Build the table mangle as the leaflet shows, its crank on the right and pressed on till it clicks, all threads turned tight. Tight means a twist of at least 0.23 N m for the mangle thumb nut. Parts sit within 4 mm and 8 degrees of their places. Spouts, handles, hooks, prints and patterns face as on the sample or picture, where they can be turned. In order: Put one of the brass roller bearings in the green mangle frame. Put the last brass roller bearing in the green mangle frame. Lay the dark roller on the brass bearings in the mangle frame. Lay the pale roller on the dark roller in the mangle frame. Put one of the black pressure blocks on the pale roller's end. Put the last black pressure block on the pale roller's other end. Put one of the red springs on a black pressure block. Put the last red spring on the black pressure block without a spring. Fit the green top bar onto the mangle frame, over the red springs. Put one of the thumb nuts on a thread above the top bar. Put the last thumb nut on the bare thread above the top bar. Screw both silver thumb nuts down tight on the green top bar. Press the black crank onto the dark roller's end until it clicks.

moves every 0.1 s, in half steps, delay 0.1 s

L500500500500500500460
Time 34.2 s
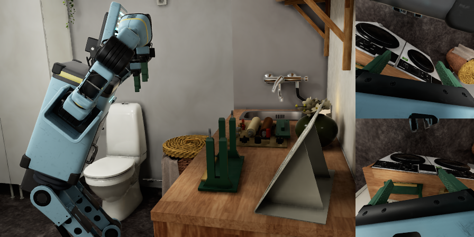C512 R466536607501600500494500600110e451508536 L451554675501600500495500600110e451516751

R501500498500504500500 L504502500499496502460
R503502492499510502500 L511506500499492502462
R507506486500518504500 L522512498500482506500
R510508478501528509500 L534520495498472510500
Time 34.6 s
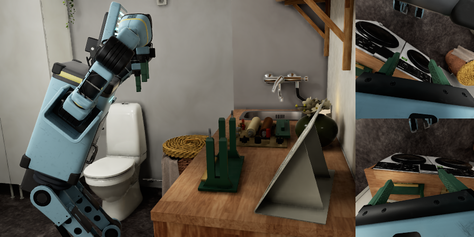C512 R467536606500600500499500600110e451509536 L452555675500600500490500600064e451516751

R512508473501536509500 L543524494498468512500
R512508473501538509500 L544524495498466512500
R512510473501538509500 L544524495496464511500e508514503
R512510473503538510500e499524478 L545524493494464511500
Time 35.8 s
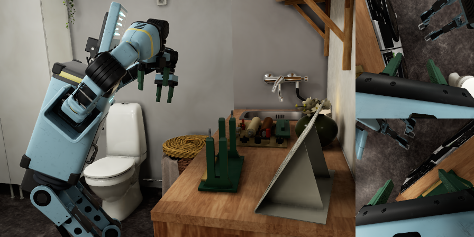C512 R475542589486598516574500567110e446520522 L482570671482596477422500562062e458529752

R516510474507536505500e490532475 L548524492489466507500
R516510474507536505500e481522476 L548524492490464505500
R516508474509538503500 L548522492490464505500
R515508476509538503500 L550522493488464504500
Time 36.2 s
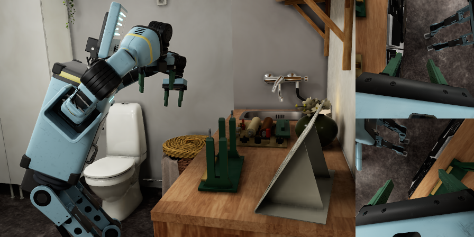C512 R479544583488596525590500543110e443525516 L492576670486593465408501539062e459533753

R515508476508538503500e487530478 L550522491489464502500
R518510475508538503500 L550524493489464502500
R518510475508536501500 L551524493487464501500
R516510474508536501500 L551524493487466501500
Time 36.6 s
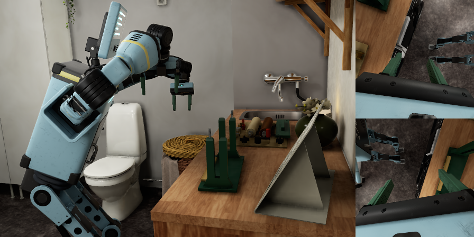C512 R482546578494594534599500515110e439531511 L503581668495589454401501512062e460537754

R515510476509538499500 L551522493487466500500
R518512475509538499500 L551522493488464498500e502508501
R518512475509538499500e477532481 L551522493488464498500e501506503
R518512475509538499500 L553520494486464497500e502508501
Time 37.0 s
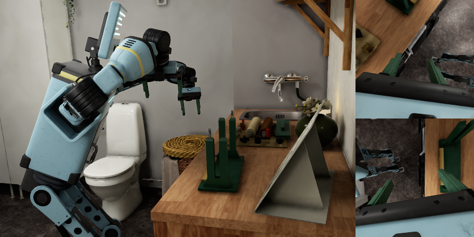C512 R486548572506591541599500487110e433536507 L515586667508584446401501486062e460541755

R519512473510536497500 L553522494486464497500
R519512473508536496500 L553522496489464496500
R519512473508538496500 L553522496489466494500
R519514473508538496500 L553524496489464494500
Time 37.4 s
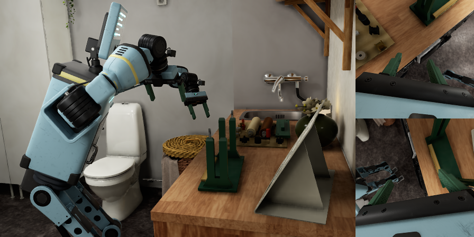C512 R490551566519588543591500459110e428543503 L527591666526578443409501460062e461542754

R519512473508538495500 L552522498488464493500
R519512473507538494500 L552522498488464493500
R517512472507536494500 L552522498489464494500
R519514471507536494500 L554522499492464493500
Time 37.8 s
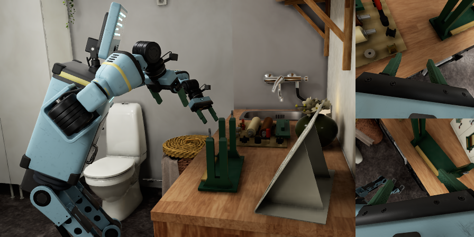C512 R494554560535584541576500435110e422547501 L538596665545571446423500436062e463543752

R520514469505538493500 L554522499493464491500
R518512468505538493500 L553522500491464490500
R517512470505538491500 L553522500491464490500
R517512470503538491500 L552524502493464491500e521536472
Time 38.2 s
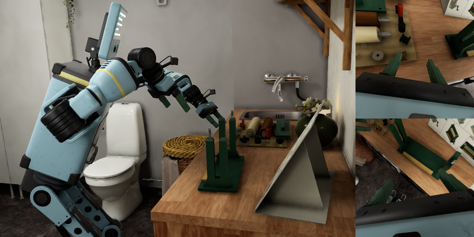C512 R498556553550580532554500416110e417551499 L550600665563564456443500418062e467542745

R518512468503538491500 L551520502495466490500
R519512466503538491500 L544516501495470490500
R516514468503538492500 L533516502496476492500
R516512468501538492500 L523510502498484495500
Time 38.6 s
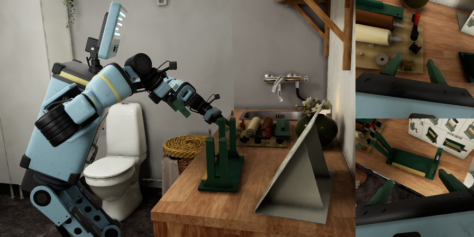C512 R503559547563576518528500404110e412554498 L560605666576558470464500407062e471551740

R516512470501534492500 L512504502499492497500
R513510471501532492500
R508508477500524494500
R506506485500516496500
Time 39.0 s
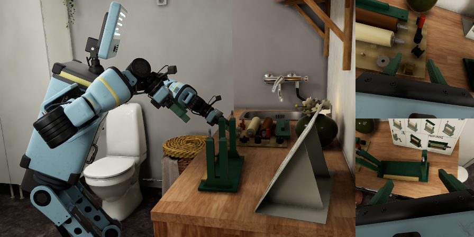C512 R506561540570572502503500400110e411555498 L563606666578557474469500405062e472555737

R503502492499508497500
hold
R500500500
hold
L500500500500498500486
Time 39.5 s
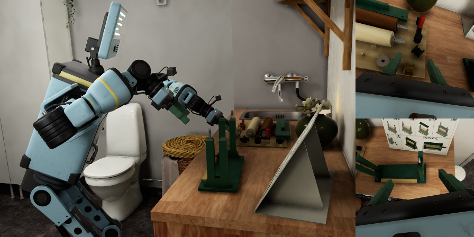C512 R506562539571571498498500400110e411556498 L563606666578557474468500405062e472555737

L499506502
L499518502502500501500
L500528506
L502538507503498499500e501518496
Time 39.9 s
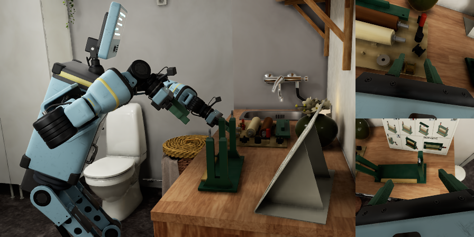C512 R506562539571571498498500400110e411556498 L562608666578557475469500405048e472556737

L502540505
L500534500
L499530502
L500522500
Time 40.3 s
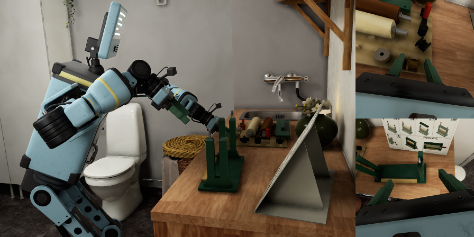C512 R506562539571571498498500400110e411555498 L563616667579557476470502405048e472560736

L500514500
hold
hold
L500500500500500500480
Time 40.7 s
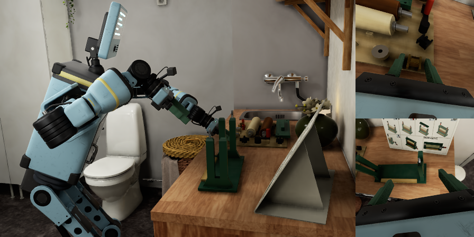C512 R506562539571571498498500400110e411555498 L563618667579557476470502405048e472563736

hold
hold
hold
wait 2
L500484500
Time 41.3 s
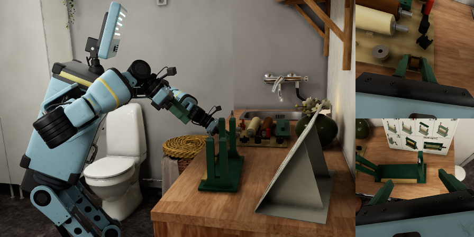C512 R506562539571571498498500400110e411555498 L563618667579557476470502405031e472563736

L500464500
L496442499500498500500e498456506
L489432494500496500500
L474424484500490500500
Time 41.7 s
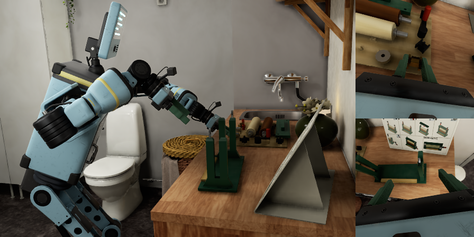C512 R506562539571571498498500400110e411555498 L562612667579557476471501404031e472558737

L458422474500484500500e498452493
L450418469500480500500e500444483
L448416468502478501500
L446416467502478501500
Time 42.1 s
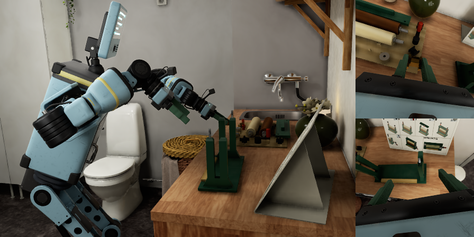C512 R506562539571571498498500400110e411555498 L554594662581556485481501402031e472547736

L445414465500478500500
L446416467500478500500e498446459
L448416468500478500500e494438453
L452422469500480500500
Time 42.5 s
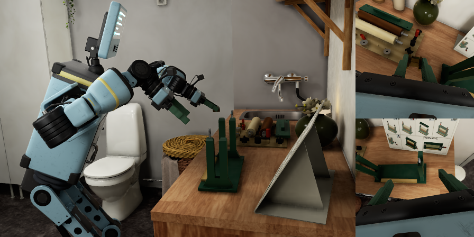C512 R506562539571571498498500400110e411555498 L542576655583556498497501400031e472536728

L456436475502482501500
L470452483500488500500
L483472489500492500500
hold
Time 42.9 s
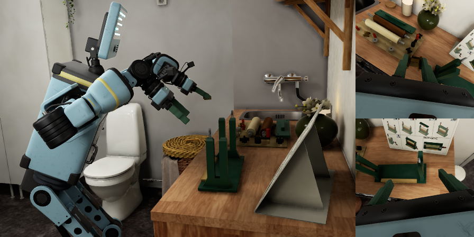C512 R506562539571571498498500400110e411556498 L533561649582556509510501400031e470526719

L499496497
hold
hold
B500500499
B504502491
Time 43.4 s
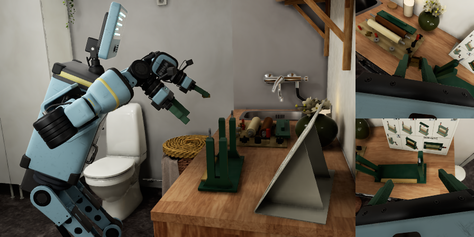C512 R506562539571571498498500400110e411556498 L532560649582556510512501401031e470525718

B512506476
B521509459
B527512445
B531514437
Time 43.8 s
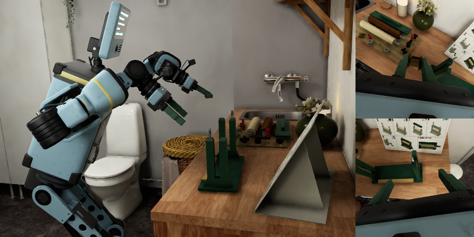C512 R503562533571570494491500400110e406556498 L536559641583556505505501400031e480525714

B533514434
B532513436
B528512444
B521509457
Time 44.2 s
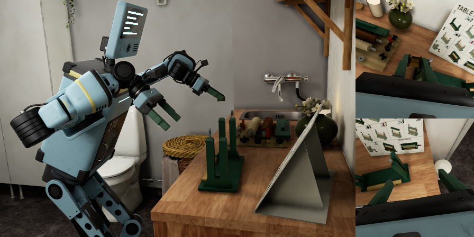C512 R493562518568571480472500404110e391556503 L547560617582556489485501401031e506525700

B514506471
B505503488
L496498500
hold
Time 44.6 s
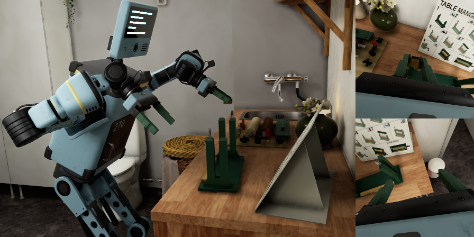C512 R488562511566571474463500407110e384556506 L551560605580557481476501403031e517525692

hold
hold
hold
hold
